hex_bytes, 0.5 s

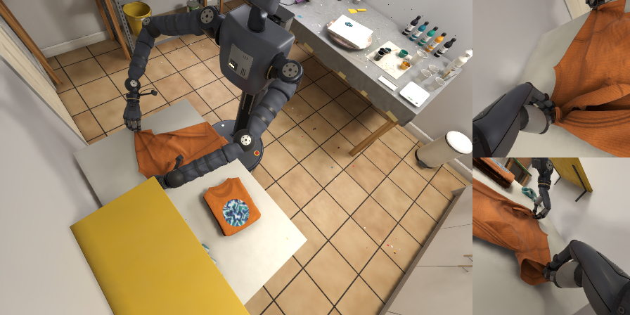R -384 997 636, -2 92 -38, 12 -38 -92, 0, tips 15 43 125, 22 48 125, 6 52 127, -13 47 122, -28 49 110. L -229 1021 339, 0 100 0, 99 0 -14, 0, tips 12 -46 121, 22 -55 126, 3 -59 126, -13 -58 123, -30 -59 110. Base. Camera 1040, 12 89 45, 99 -13 0

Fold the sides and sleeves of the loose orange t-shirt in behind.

800800800800800800FFF8008008008008008008008008008008008008008008008008008008008008009527FC88B7FF7FB7897ED8037A67FC80F7B47F58107997ED800800800
